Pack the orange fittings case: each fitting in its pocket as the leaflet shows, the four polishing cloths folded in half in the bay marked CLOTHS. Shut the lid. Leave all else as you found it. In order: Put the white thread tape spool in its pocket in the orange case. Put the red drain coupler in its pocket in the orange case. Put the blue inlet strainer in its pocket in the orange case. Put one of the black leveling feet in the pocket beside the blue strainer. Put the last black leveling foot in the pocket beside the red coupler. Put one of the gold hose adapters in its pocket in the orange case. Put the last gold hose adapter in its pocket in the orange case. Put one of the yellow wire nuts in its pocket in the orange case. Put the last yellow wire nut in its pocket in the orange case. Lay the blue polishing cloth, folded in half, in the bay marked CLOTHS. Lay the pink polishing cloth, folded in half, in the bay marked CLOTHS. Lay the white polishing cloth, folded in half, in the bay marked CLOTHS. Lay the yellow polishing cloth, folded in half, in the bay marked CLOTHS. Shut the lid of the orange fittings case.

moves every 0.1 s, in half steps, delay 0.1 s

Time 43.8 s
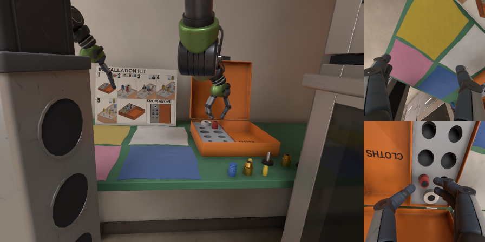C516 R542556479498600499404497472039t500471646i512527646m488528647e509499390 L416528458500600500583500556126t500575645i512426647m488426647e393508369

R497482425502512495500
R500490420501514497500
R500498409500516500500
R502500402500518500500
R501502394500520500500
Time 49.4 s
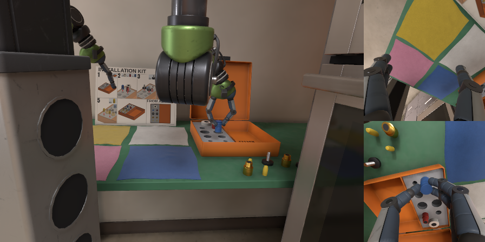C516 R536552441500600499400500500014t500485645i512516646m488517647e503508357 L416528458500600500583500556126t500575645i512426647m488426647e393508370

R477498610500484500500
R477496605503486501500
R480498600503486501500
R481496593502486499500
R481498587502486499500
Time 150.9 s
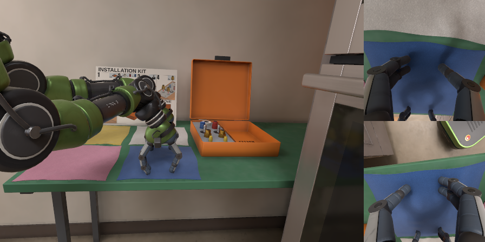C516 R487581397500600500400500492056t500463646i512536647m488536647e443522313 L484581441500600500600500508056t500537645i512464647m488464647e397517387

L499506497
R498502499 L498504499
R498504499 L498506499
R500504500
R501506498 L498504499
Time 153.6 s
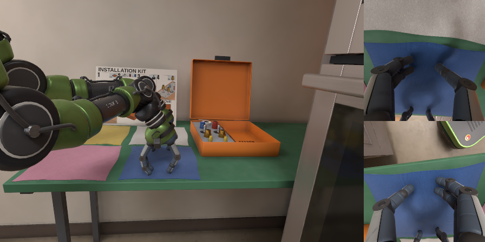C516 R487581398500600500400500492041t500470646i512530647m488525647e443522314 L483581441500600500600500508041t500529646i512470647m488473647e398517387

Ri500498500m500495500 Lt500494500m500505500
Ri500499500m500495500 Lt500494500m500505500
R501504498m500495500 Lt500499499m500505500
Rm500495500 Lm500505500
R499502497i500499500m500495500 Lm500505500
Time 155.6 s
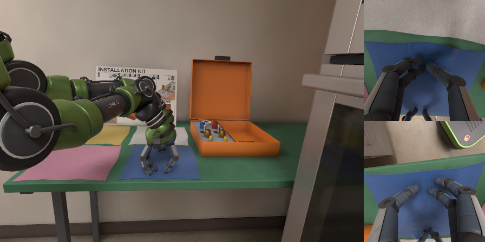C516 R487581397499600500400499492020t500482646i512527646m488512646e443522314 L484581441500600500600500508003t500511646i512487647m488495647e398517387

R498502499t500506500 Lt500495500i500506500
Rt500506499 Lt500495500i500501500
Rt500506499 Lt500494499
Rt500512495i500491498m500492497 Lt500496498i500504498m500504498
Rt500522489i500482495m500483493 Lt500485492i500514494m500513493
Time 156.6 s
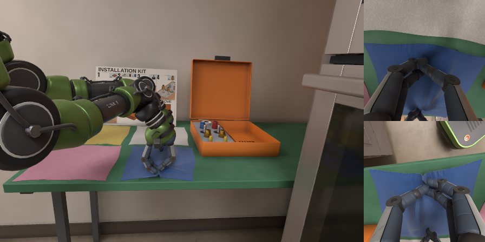C516 R486581398499600500400499492000t500500640i512513643m488507644e443522314 L483582441500600500600500508000t500499642i512498644m488503645e398517387

hold
Ri500487495
Rm500479489
Li500516491
Rt500518489
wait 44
L507488497501500503500
L511476498500500507500t500480486m500519488
L511476498t500492494i500504497m500506495
L507484497t500518502i500482502m500480501
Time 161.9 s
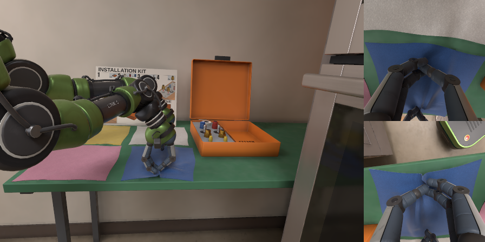C516 R486581398499600500400499492000t500500640i512513643m488507645e443522314 L485579441497600500600503508000t500499642i512497644m488503645e400516388

Lt500535504i500473503m500466502
Lt500534504i500468503m500468503
Lt500526502m500473501
Lt500511500m500487500
hold
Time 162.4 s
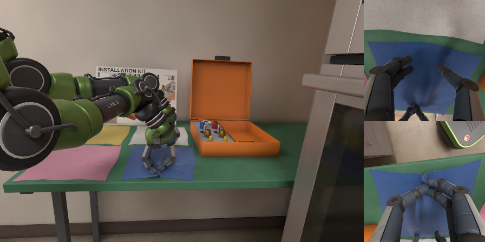C516 R486581398499600500400499492000t500500640i512513643m488507645e443522314 L485579441497600500600503508055t500537645i512465647m488465647e400515388

hold
Lm500499500
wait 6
L499506497
L498512499
L498512499
L500506500
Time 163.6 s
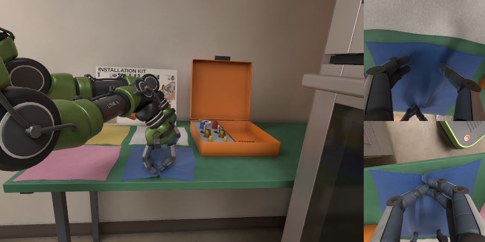C516 R486581398499600500400499492000t500500640i512513643m488507645e443522314 L485581441496600500600504508057t500538645i512463647m488464647e400515388

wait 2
L499498497
hold
L499500497
L499504497
L499506497
L499508497
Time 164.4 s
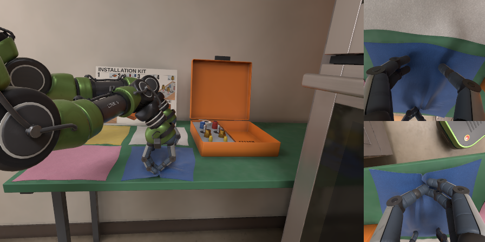C516 R486581398499600500400499492000t500500640i512513643m488507645e443522314 L485581441497600500600503508057t500537645i512463647m488464647e400515388

L497508498
L497508498500500500500t500502501
hold
hold
hold
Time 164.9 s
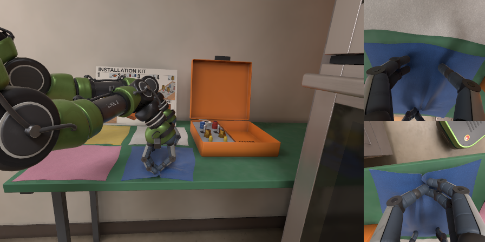C516 R486581398499600500400499492000t500500640i512513643m488507645e443522314 L485581441498600500600502507056t500537645i512463647m488464647e400515388

Lt500503501
Lt500496500i500505500m500505500
L497506498t500495500
Li500505500m500505500
Lt500495500i500505500m500505500
Lt500500501i500505500m500505500
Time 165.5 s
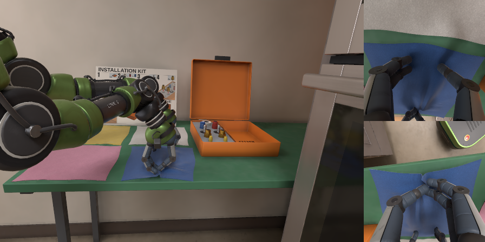C516 R487581398499600500400499492000t500500640i512513643m488507645e443522314 L485581441498600500600502507050t500535645i512468647m488468647e400515388

Li500505500m500505500
L495508497t500500499i500505500m500505500
Lt500499500i500505500m500505500
Lt500499500i500505500m500505500
Lt500500501i500505500m500506500
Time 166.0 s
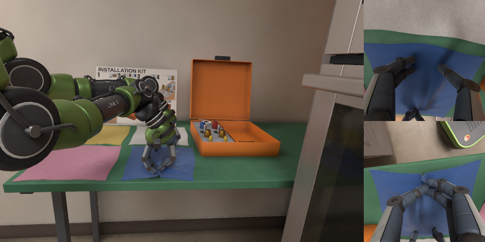C516 R486581398499600500400499492000t500500640i512513643m488507645e443522314 L485581441498600500600502507044t500536645i512474647m488475647e400515388

Li500506500m500506500
Li500505500m500506500
Li500505500m500506500
Li500505500m500506500
Li500505500m500506500
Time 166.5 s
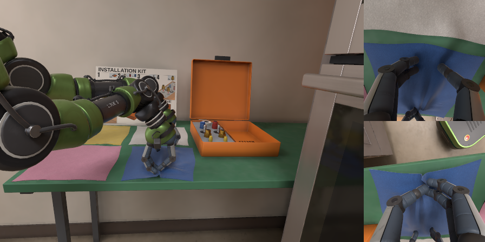C516 R486581398499600500400499492000t500500640i512513643m488507645e443522314 L485581441498600500600502507036t500536646i512482647m488483647e400515388

Li500505500m500506500
L497508498i500506500m500507499
Li500506500m500502499
L497506498i500506500
L497506498i500506500
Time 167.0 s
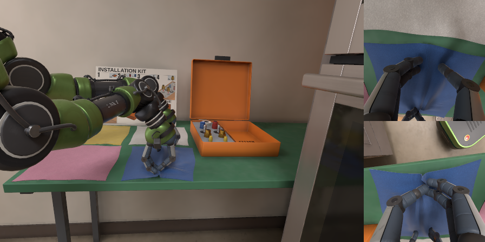C516 R486581398499600500400499492000t500500640i512513643m488507645e443522314 L485581441498600500600502507031t500536646i512490647m488487647e400515388

Li500506500
Li500506500
L497508498t500499500m500501500
Lt500487497i500509495m500509496
Lt500474492i500518490m500518492
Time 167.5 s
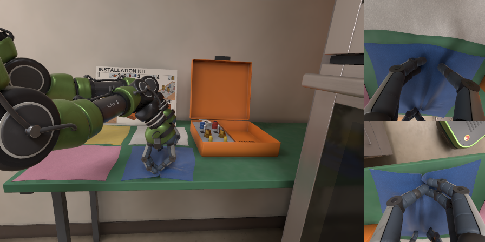C516 R486581397499600500400499492000t500500640i512513643m488507645e443522314 L485581441498600500600502508025t500535645i512497647m488489646e400515388

L498506496t500466488i500523486m500523489
Lt500474490i500518490m500519492
L498502496t500483493m500515494
L498504499t500485494
Lt500484493m500514493
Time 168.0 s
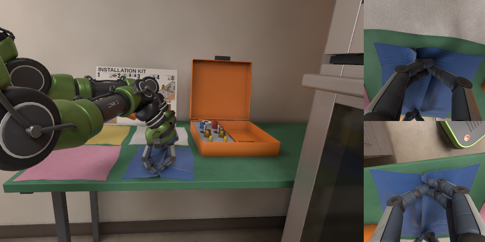C516 R486581398499600500400499492000t500500640i512513643m488507645e443522314 L485582441497600500600503507000t500514640i512510640m488503641e400515388

hold
L498506499t500483493
Lm500514493
hold
Lt500483492m500515492
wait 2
R499496497 L498504499
R499492497 L498498499
R499486497 L498492499
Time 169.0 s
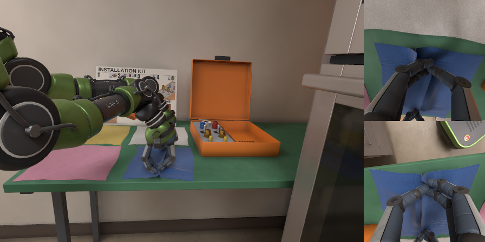C516 R486581398499600500400499492000t500500640i512513643m488507645e443522314 L485582441497600500600503507000t500514641i512510641m488504642e400515388

R499480497i500487495 L498484499
R499470497m500479489 L498474499t500483492
R498464496t500515491i500488495m500482491 L498464499t500483492m500514492
R498456499t500515491m500482491 L499456497
R498452499 L499450497
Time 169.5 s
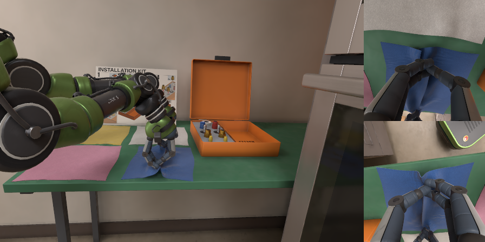C516 R486575397499600500400499492000t500504639i512509642m488502644e443522313 L485577441497600500600503508000t500512640i512509641m488508641e400516388

R500446500t500515490i500489495m500481490 L499446497
R499452497t500516490 L501452498t500505505i500491505m500492505
R499468497 L499468497
Lt500503504i500488504m500489504
Rt500516489i500488495m500480489 Lt500499502m500493502
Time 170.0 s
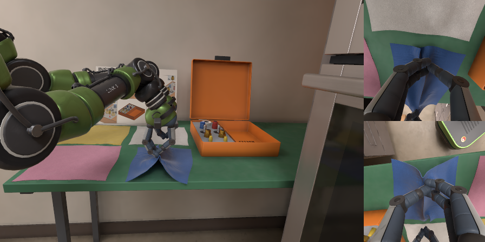C516 R486567397499600500400499492000t500505639i512509642m488502644e443522314 L485569441497600500600503508000t500516645i512501646m488500646e400516387

Lt500496501
Lt500495500
Lt500494499
Lt500494499
Lt500495500
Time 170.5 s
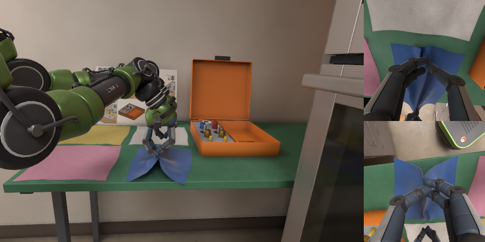C516 R486567397499600500400499492000t500505639i512509643m488502644e443522314 L485569441497600500600503508000t500509645i512496646m488496647e400516387

Lt500497499i500502499m500502499
Lt500487493i500512495m500511495
Lt500489493i500509495m500509495
Lt500506499i500492500m500492500
Lt500527503i500471502m500471502
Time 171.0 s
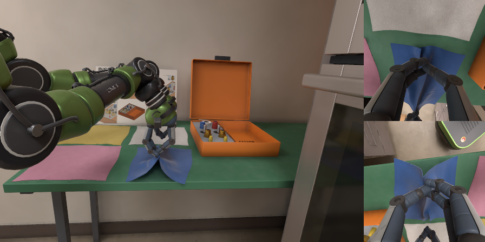C516 R486567397499600500400499492000t500505639i512509643m488502644e443522314 L485569441497600500600503508000t500506643i512497645m488497645e400516388

Lt500533503i500465502m500465502
Lt500527502m500471501
Li500485499
Lt500506499i500493499m500494499
Lm500498499
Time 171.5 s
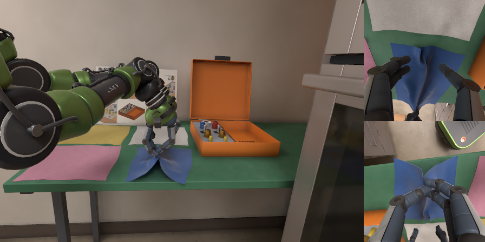C516 R486567397499600500400499492000t500505639i512509643m488502644e443522314 L485569441497600500600503508060t500539646i512462647m488462647e400516388

hold
hold
L499500497500504500500
L501504496499510497500
L501510496501512496500
L502518494
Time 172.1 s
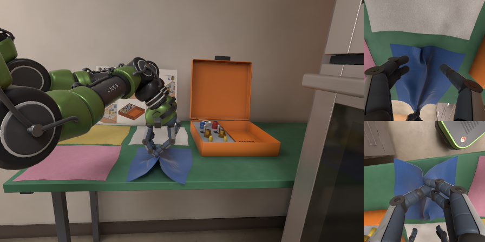C516 R486567397499600500400499492000t500505639i512509643m488502644e443522314 L485569441498600500600502503062t500540645i512461646m488461647e399516388

L501524491501504498500
L504528491
L505530489
L505532489
L505530489
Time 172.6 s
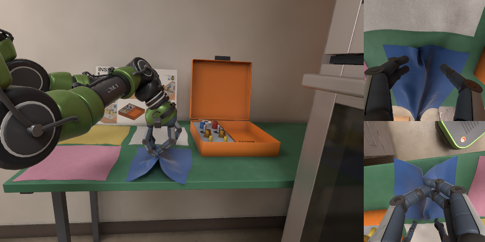C516 R486567397499600500400499492000t500505639i512509643m488502644e443522314 L486575439499600500600501502062t500540645i512461646m488461647e400516387

L504530491
L503522492
hold
L499504497
hold
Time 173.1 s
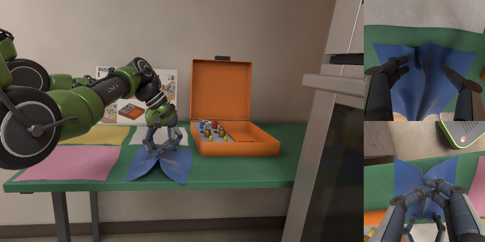C516 R486567397499600500400499492000t500505639i512509643m488502644e443522314 L487580438499600500600501502062t500540645i512461646m488461647e400516387

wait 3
L499500497
L499502497
L499504497
L499504497
L498506499
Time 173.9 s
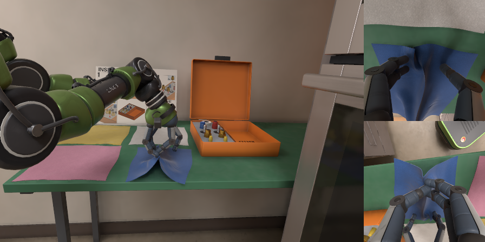C516 R486567397499600500400499492000t500505639i512509643m488502644e443522314 L487581438499600500600501502062t500540645i512461646m488461647e400516387

L498506499
L498506499
hold
hold
Lt500497500i500503500m500503500
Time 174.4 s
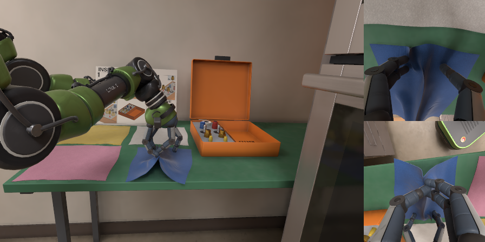C516 R486567397499600500400499492000t500505639i512509643m488502644e444522314 L487582438499600500600501502062t500540645i512461646m488461646e400516387

Lt500495500i500505500m500505500
hold
Lt500495500
Lt500495500i500505500m500505500
Lt500495500
Lt500495500i500500501m500505500
Lt500495500i500499500m500505500
Lt500495500m500505500
Lt500495500m500505500
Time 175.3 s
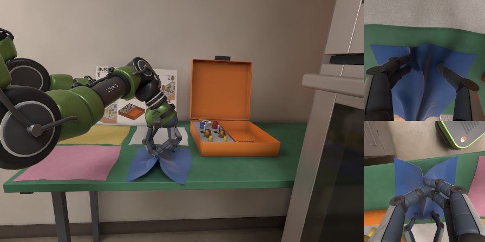C516 R486567397499600500400499492000t500505639i512509643m488502644e444522314 L487581438499600500600501502052t500532645i512462646m488465647e400516387

Lt500495500
Lt500495500
L497504498t500495500m500505500
Lt500495500
Lt500495500m500505500
Lt500495500m500505500
Lt500494500m500505500
Lm500505500
Lt500494499m500506499
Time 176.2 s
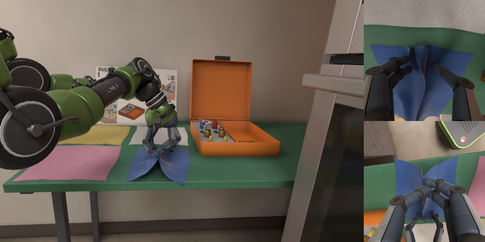C516 R486567397499600500400499492000t500505639i512509643m488502644e444522314 L487581438499600500600501502042t500525646i512462646m488469647e400516387

Lt500494499
Lt500494499m500506499
Lt500495500m500505500
Lt500495500
Lt500495500m500504500
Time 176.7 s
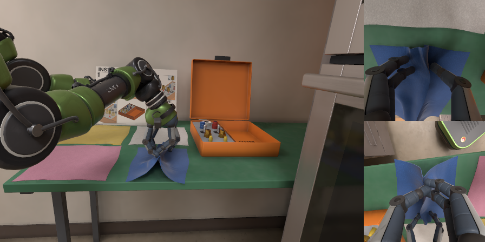C516 R486567397499600500400499492000t500505639i512509643m488502644e444522314 L487581438499600500600501502035t500520646i512462646m488475646e400516387

Lt500494499m500504500
L495506497t500494499m500504500
Lt500494499m500504500
Lt500495500m500505500
Lt500495500
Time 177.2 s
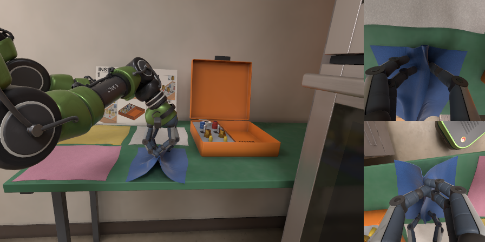C516 R486567397499600500400499492000t500505639i512509643m488502644e443522314 L487581438499600500600501502026t500514645i512462646m488479646e400516387

Lt500495500m500505500
Lt500495500m500505500
Lt500495500m500501500
L498504496t500494500
Lt500494499
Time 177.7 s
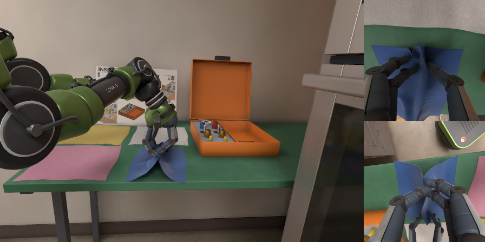C516 R486567397499600500400499492000t500505639i512509643m488502644e444522314 L487581438499600500600501502021t500509646i512462646m488479647e400516387

Lt500493499
Lt500495498i500503500m500504499
L495506497t500485491i500513498m500514495
Lt500476484i500523496m500523492
Lt500475482i500524494m500524490
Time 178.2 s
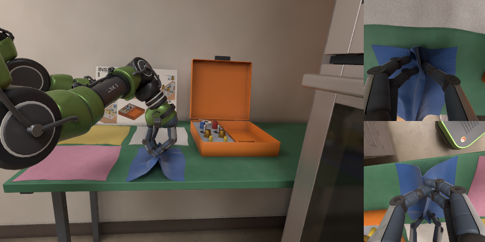C516 R486567397499600500400499492000t500505639i512509643m488502644e443522314 L487582438499600500600501502002t500497641i512470645m488485645e400516387

L499502497t500480486
Lt500480486i500514496m500522491
L498502496
L498504496
Lt500479486
hold
Lm500523491
hold
Li500514495
Lm500524490
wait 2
L497494498
L497484498
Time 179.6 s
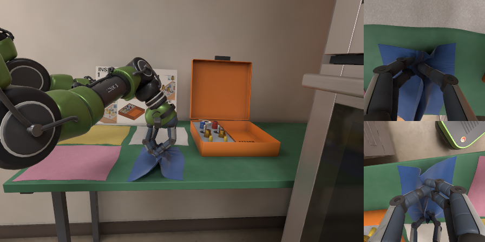C516 R486567397499600500400499492000t500505639i512509643m488502644e444522314 L487582438499600500600501502000t500496641i512477645m488485645e400516387

R499496497 L497472501
R499494497 L499462502t500479485
R499492497 L499456502
R498490499 L499452502
R498486499 L499448502
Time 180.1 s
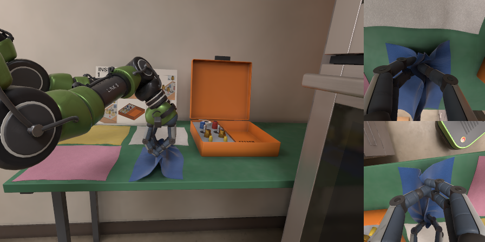C516 R486566397499600500400499492000t500505639i512508643m488502644e444522314 L487576439499600500600501502000t500495641i512477644m488485645e400516387

R498482499 L499446502
R499476497 L498442499
R499470497 L498440499i500514496
R499462497 L498440499
R499456497 L499440502500498500500
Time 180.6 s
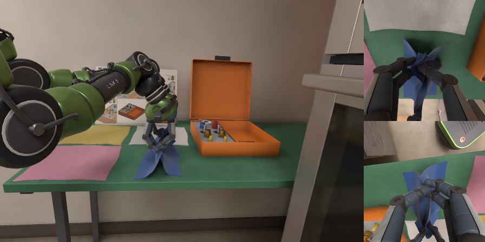C516 R486562397499600500400499492000t500505639i512508643m488502644e444522315 L486564439499600500600501502000t500495641i512478644m488485645e400516387

R499450497500502500500 L497440501t500479485i500514495
R499446497 L497440501
R500440500 L498442499
R500436500 L498444499500498500500
R501434498499502497500 L498446499
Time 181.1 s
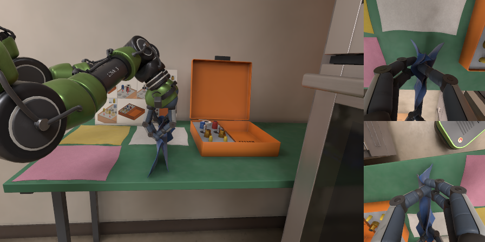C516 R486551397499600500400499493000t500505639i512508643m488502644e445520317 L486552440499600500600501503000t500495641i512478645m488485646e401515388

R499434497 L498446499498498499500
R499436497 L498450499498498499500
R499438497500502500500 L499454497
R499444497 L499462497500498500500
R499450497 L499466497
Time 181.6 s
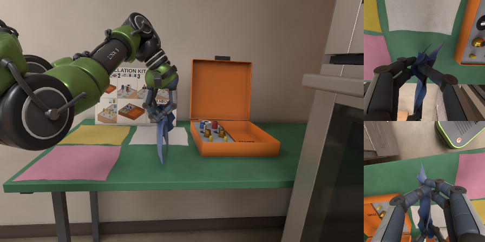C516 R487538397500600500400500494000t500505639i512508643m488502644e446518321 L486542440500600500600500504000t500495641i512478645m488485646e403513390

R499466497
R499482497
hold
L498496499
hold
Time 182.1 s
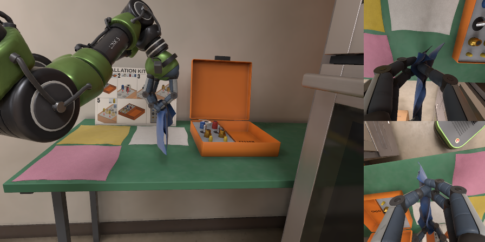C516 R487533397500600500400500495000t500505639i512508643m488502644e446517323 L486539440500600500600500505000t500495641i512478645m488485646e404512390

hold
L499498497
hold
hold
hold
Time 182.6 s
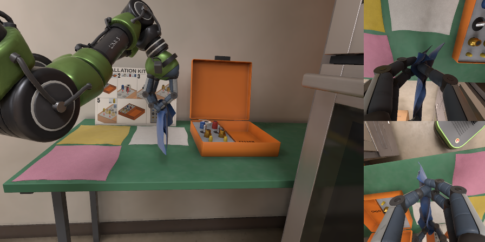C516 R487533397500600500400500495000t500505639i512508643m488502644e446517323 L486538440500600500600500505000t500495641i512478645m488485646e404512390

hold
hold
hold
R509496497 L508496495
R520492494500502500500 L520492494
